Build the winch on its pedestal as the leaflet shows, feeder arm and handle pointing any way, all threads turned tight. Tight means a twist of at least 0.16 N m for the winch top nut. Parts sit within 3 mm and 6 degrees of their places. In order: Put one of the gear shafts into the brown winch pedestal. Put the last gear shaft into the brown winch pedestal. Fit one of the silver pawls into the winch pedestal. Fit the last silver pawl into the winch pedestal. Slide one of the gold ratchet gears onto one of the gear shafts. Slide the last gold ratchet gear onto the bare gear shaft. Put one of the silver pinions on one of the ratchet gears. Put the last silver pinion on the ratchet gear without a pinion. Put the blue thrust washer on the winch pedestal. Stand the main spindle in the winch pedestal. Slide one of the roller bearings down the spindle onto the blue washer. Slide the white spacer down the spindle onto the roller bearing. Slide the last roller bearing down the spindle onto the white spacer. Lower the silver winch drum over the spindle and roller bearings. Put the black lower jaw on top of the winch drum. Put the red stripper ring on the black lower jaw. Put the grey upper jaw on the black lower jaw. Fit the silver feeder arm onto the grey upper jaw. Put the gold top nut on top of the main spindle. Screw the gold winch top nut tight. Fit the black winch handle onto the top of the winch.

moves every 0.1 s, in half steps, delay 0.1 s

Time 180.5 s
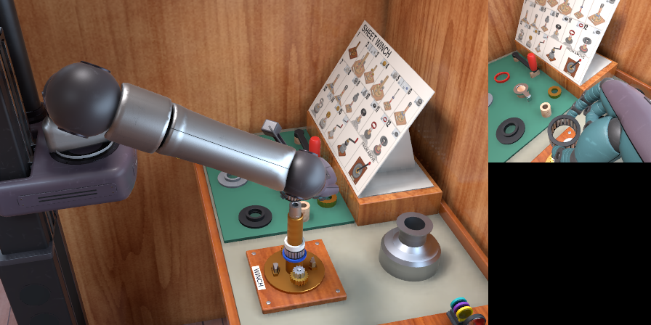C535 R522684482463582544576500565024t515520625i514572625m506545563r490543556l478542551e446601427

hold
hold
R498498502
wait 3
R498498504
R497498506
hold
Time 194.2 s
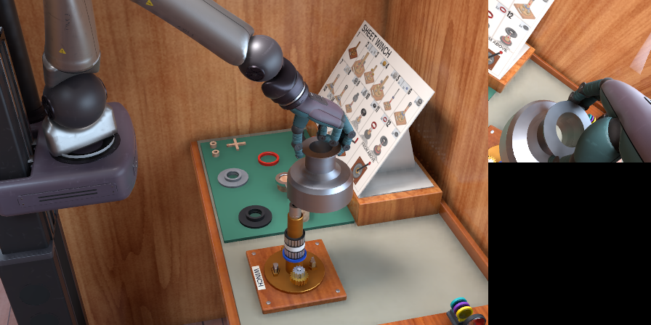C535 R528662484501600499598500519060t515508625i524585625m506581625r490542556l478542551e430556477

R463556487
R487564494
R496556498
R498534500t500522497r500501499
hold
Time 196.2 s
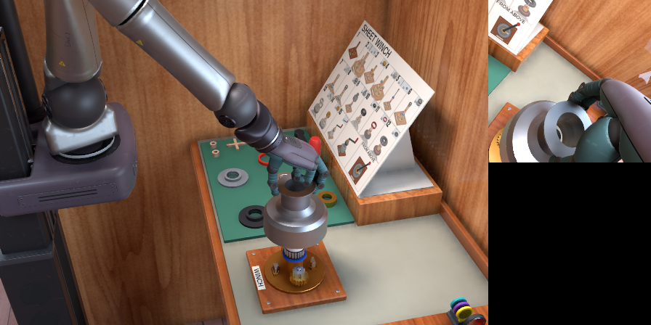C535 R521684482500600500598500519060t514508624i524585625m506581625r490543556l478542551e442564463

R496552499
R496546501
R496532499t502522498i499489500
R498522502
R498516500
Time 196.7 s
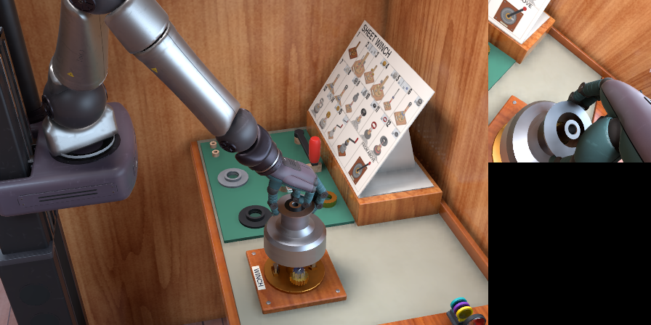C535 R521695482500600500598500519060t515509624i524585625m506581625r490543556l478542551e450570457

R498518500
R498532500
R498546502
R498552502
R498548502
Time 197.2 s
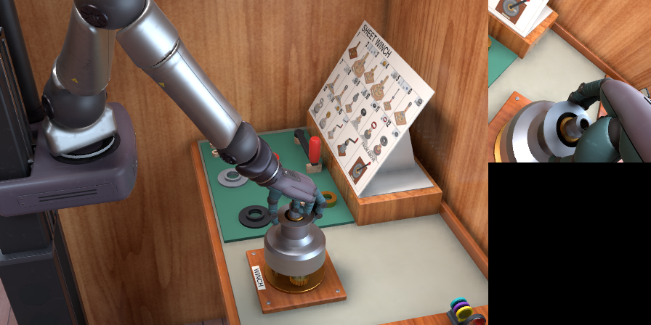C535 R521703482499600501598500519060t515508624i524585625m506581625r490543556l478542551e456576453

R498534500
R498522500
hold
hold
hold
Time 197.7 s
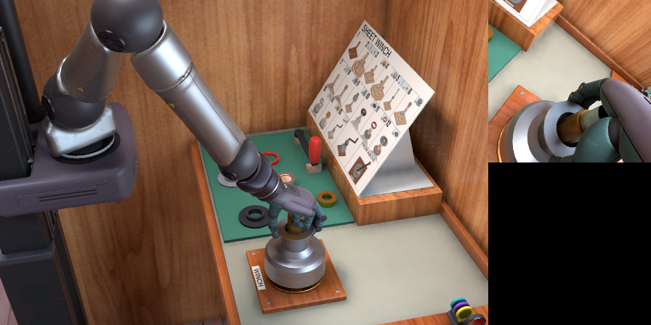C535 R521710482500600500598500519060t515509624i524585625m506581625r490543556l478542551e459581450

R498502502
hold
hold
R496498499
Rt501511500i499494500m500495500
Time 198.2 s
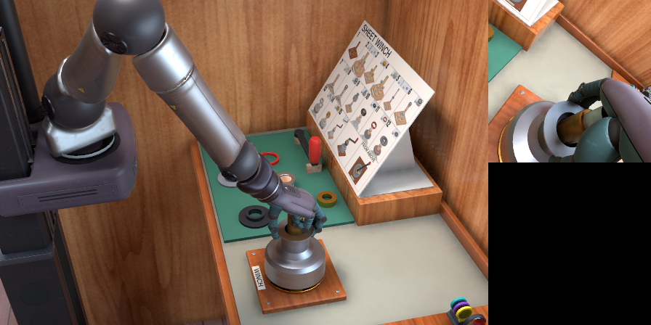C535 R521710482500600500598500519060t515509624i524585625m506581625r490543556l478542551e460581450

Rt500499500i500499500m500499500
Rt500498500i500502500m500502500
Rt500497500i500504500m500504500
Rt500491500i500510500m500513500r500499502l500499501
Rt500485500i500515500m500520500r500498506l500499504
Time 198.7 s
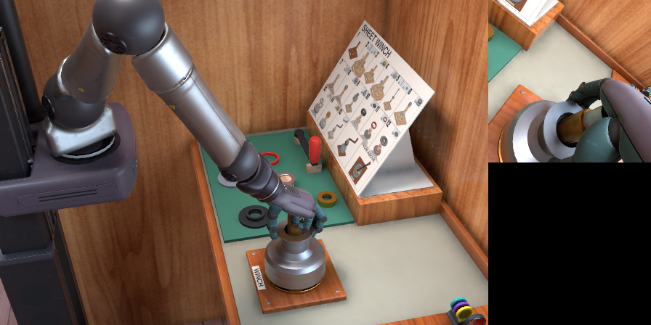C535 R521710482500600500598500519071t515503624i524591625m506588625r490543556l478541551e459581450

Rt500490500i500509500m500514500r500499504l500499503
Rt500497500m500505500r500497504l501499505
Rm500499500r500498504
Rl501499504
Rl500500502
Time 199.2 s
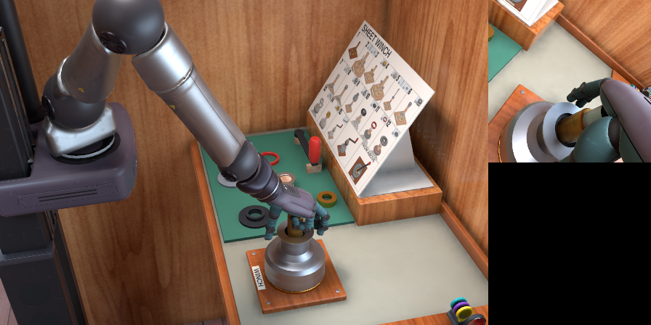C535 R521710482500600500598500519091t515494625i524600625m506600625r490539564l479539558e459581450

Rr500500502
Rr500501501l500500501
Rr500501501
Rr500501501
hold
R498500502
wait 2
R498478500
R498454500
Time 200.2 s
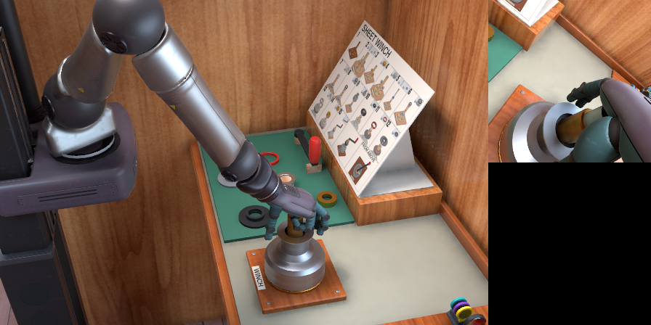C535 R521709482499600501598500519091t515494625i524600625m506600625r490540566l479539560e459581450

R498428500
R496418503t500505500i500494500m500495500
R491428521t500511500i500488500m500489500
R482450546t500510500i500489500m500488500
R472494579t500509500i500489500m500488500
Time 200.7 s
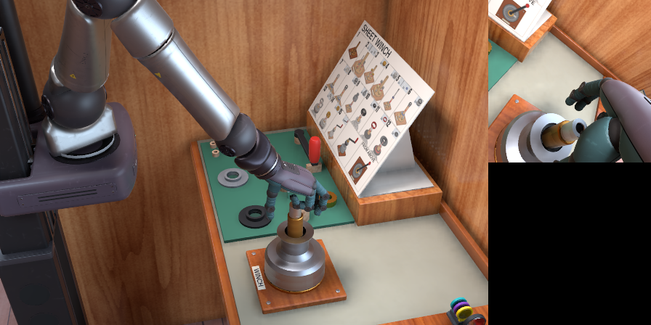C535 R520695485500600500598500519071t515503625i524589625m506590626r490540566l479539560e450569460

R463534604500500498500t500509500i500495500m500495500
R457568616t500503500i500496500m500495500e593538530
R453588615501498496500t500502500i500497500e617568519
R448600608t500502500i500498500e631594519
R444602604e636612527
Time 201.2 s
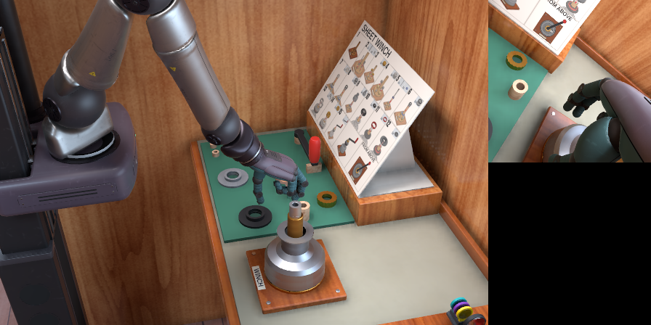C535 R512708509502600501598498520057t515510625i524582626m506582626r490540566l479539560e469577467

R444598596t500499500i500499500m500499500e628620536
R449588584t500505499i499496499m500496499r500500499l500500499e611618544
R459570565t500499500i500499500m500499500r499500500l501500500e584600541
R470550547t500501500i500501500m500501500e556574533
R483528526t500499500r500500501e529544522
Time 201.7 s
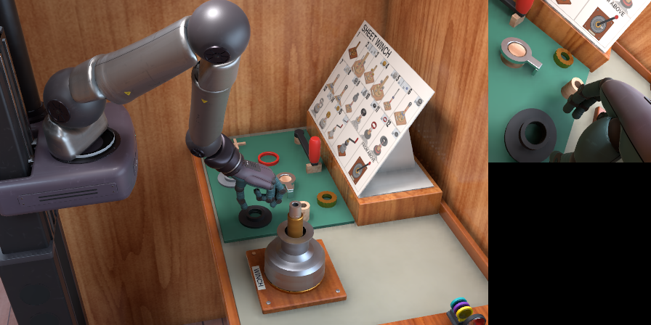C535 R502726526502600501598498520053t515512625i524580625m506580625r490540566l479539559e491600475

Re513520510
hold
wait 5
R500498498
hold
hold
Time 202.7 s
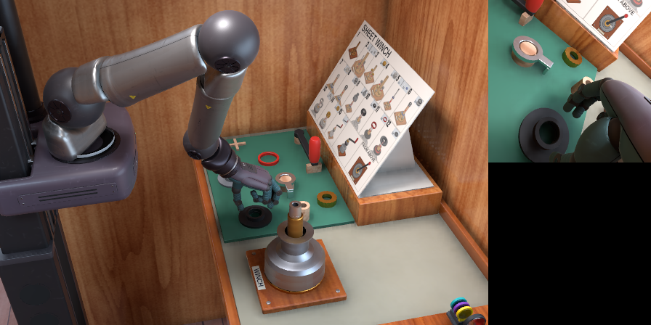C535 R501728527502600501598498520054t515512624i524581625m506581625r490540566l479539560e493602476

hold
R498512504
R495526509
R495534511
R495532509500502500500
R495526505
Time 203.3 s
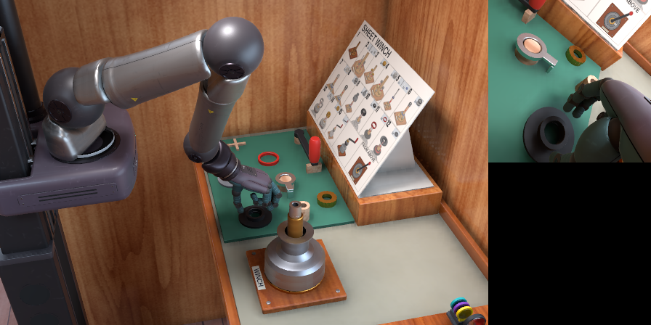C535 R501732529502600501598498520054t515512624i524581625m506581625r490540566l479539560e496608477

R497522506
R498514504
hold
hold
Rt500505500i500495500m500495500
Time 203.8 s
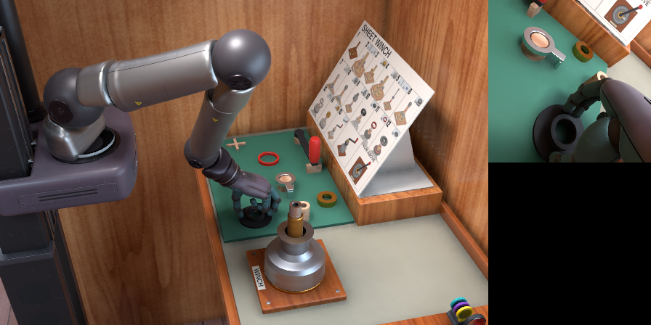C535 R501736530502600501598498519054t515512624i524581625m506581625r490540566l479539560e497611479

hold
Rt500505500i500495500m500495500
Rt500505500i500495500m500495500
Ri500495500m500495500
Rt500505500i499500500m501500500
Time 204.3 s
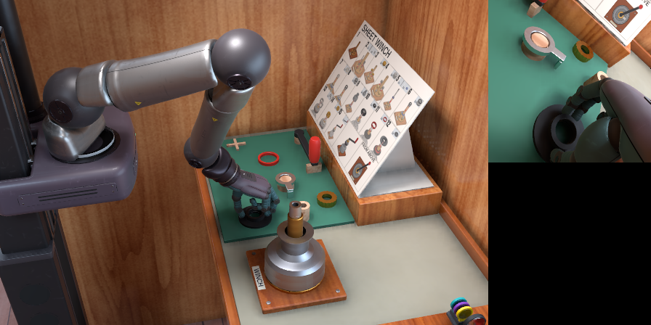C535 R501735530501600501598498519044t515516625i524574625m506575626r490540566l479539560e497611479

Rt500505500i500501500m500501500
Rt500505500
Rt500501500i500499500m500498500
Rt500505499i500496499m500496499r500500499l500500499
Rt501509498i499494499m500494498r500500497l500500497
Rt501510498m500494498
Rt501510498i499495499r500500497l501500497
Rr500500497
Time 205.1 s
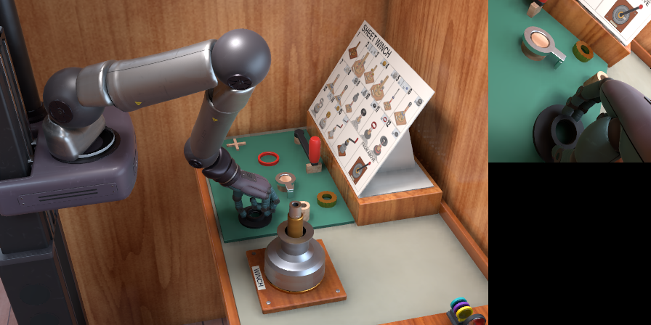C535 R501736530501600501598499519039t515520624i523574625m506575625r490540563l479539557e497611479

Rr500500497l501500498
Rr500500497l500500498
hold
Rr500501497l500500498
hold
R500488498
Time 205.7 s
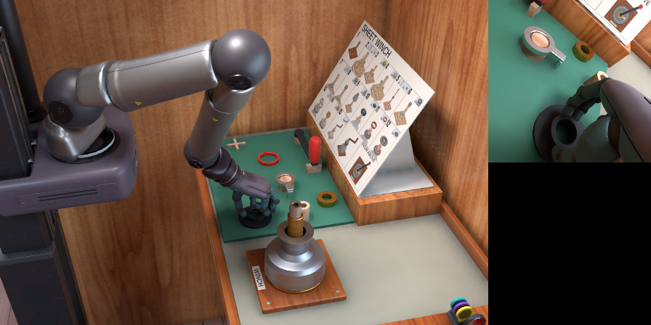C535 R501736530501600501598498519039t515520624i523574625m506575625r491540558l479539553e497611479

R501468496t500510499r499501498l500501499
R508442485e466432484
R520418466e441398470
R533400448t500508499i500496500r500502499l500501499e414372461
R541388435t500509498e389356466
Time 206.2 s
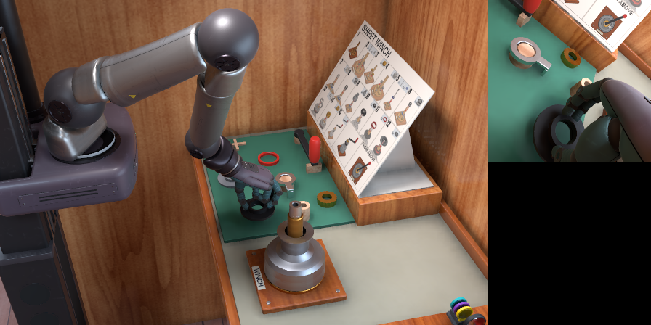C535 R504723525502600501598498519039t515520624i523573625m506574625r490542556l478541552e488596474

R543380429t500510498i500495499l500501499e370356475
R546378425
R546378423
R546380421
R544388411
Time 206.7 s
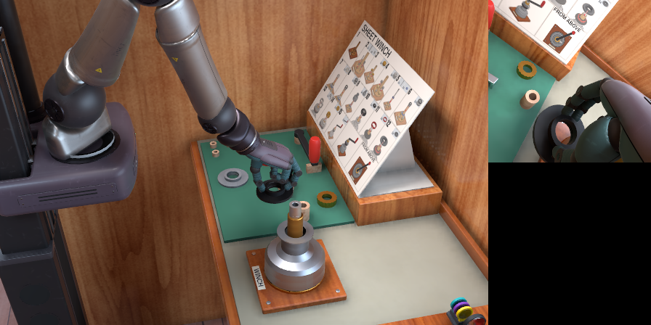C535 R513700511502600501598498519039t514520624i524573625m506574625r490543556l478542551e465572472

R537400396
R528422387
R521450384
R512480403
R506508434
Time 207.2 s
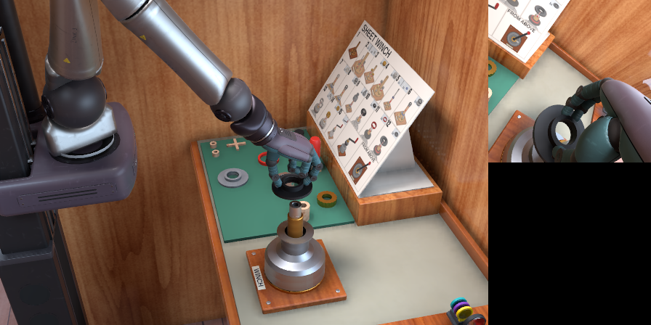C535 R521682486502600501598498519039t514520624i524573625m506574625r490543556l478542551e440562466

R502520466
R500518488t502507499i499497500m500496499
Rr500500501l500500501
R498502500
Rt500507499l501500501
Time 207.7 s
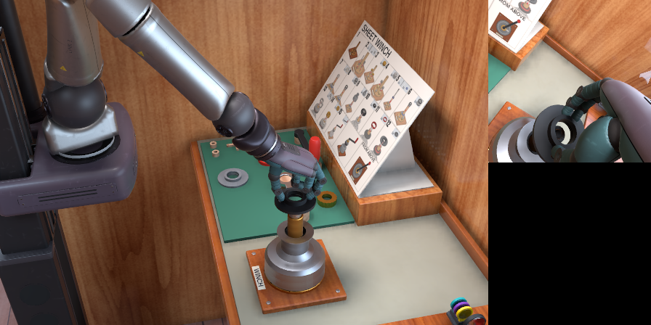C535 R521685482502600501598498519040t516520624i524574625m506574625r490543556l478542551e441564461

hold
hold
R500502500502500500500
R502506500506500501500
R502522500
R500538500
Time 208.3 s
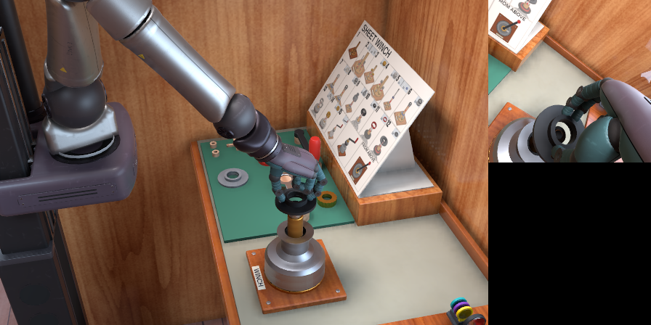C535 R522687482501600503598498519040t515520624i524574625m506574625r490543557l479542552e442566459

R498540500
R498534500
R498524500500500500500
R498522502
R498530500
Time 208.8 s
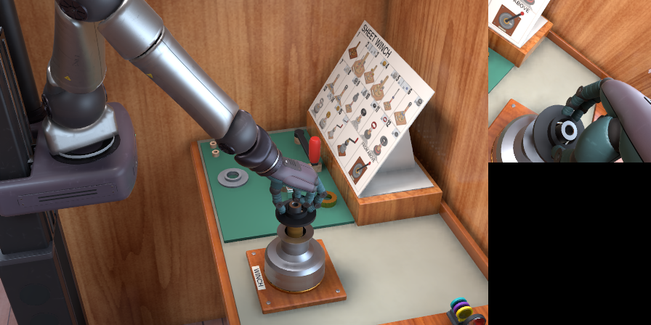C535 R522694482501600503598498519040t515520624i524574625m506574625r490543557l479542552e447571454

R498542500
R498546500
R498542500
R498532500
R498524500
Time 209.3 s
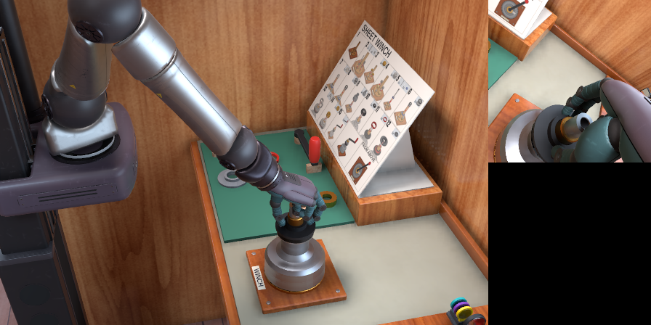C535 R522702482501600504598498519040t515520624i524574625m506574625r490543557l479542552e452577450

hold
Rt499507499m500497500r500499501
hold
hold
Rt499504500i500498500m500498500
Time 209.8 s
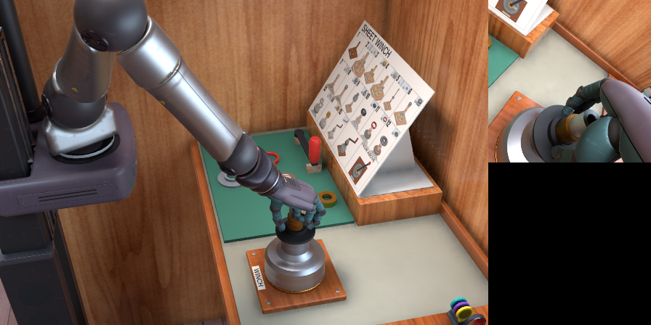C535 R522705482501600503598498519040t515519624i524574625m506575626r490542558l479542552e454579448

Rt501500500i500499500m500500499r500501499
Rt500498500i500502500m500502500
Rt500496500i500505500m500504500
Rt500493500i500508500m500507500r500499502l500499502
R498500502t500493500i500506500m500505500r500498503l500498503
Rt500494500i500503500r500499503l500499502
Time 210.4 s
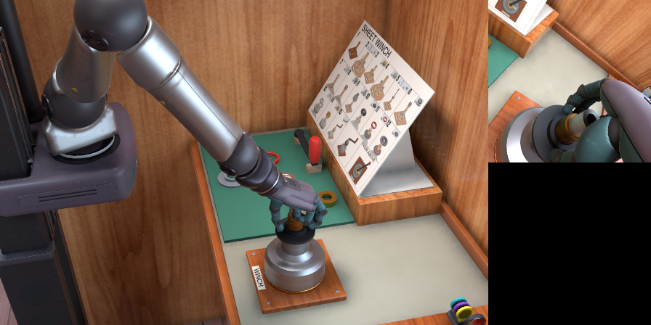C535 R522705482501600503598498519053t515513625i524581626m506581625r490542559l478540554e454579448

Rr500497504l501498503
Rt499498500r500498504l501498503
hold
Rr500500502l500500502
Rt500500499r500500502
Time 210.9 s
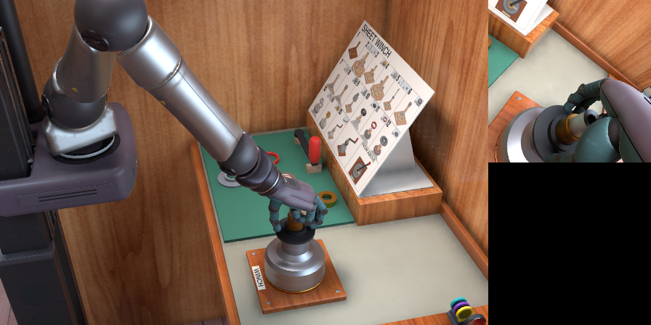C535 R522705482501600503598498519057t515510624i524582626m506582625r491539564l479538558e454579448

Rt500503500i500498500m500498500r500501502l500501502
Rt501509500i500496500m500496500r499501499l500501500
R498496500t500501500i500500499m500500499r500501501l500500501
R500476502i500501500m500501500r500500501l500500501
R498454512t500493500i500506500m500506500
R500440546t500491500i500509500m500509500
